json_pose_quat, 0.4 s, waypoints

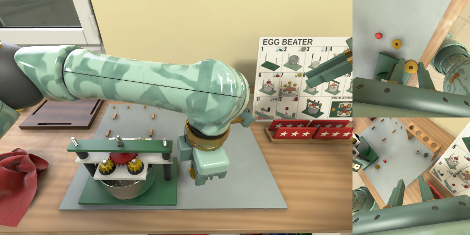R 540 -319 1092, 30 53 -79, 87 -50 0, 32. L 382 -47 949, 2 1 -100, -98 -18 -2, 29. Base. Head 0 42. Camera 193 0 1281, 74 0 -67, 0 -100 0
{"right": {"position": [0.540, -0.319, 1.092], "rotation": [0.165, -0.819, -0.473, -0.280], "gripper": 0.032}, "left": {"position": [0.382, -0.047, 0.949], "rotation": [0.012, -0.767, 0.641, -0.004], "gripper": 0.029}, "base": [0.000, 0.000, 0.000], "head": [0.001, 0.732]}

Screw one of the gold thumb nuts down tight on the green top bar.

{"left": {"position": [0.397, -0.024, 1.053], "rotation": [0.013, -0.780, 0.626, -0.002], "gripper": 0.019}}
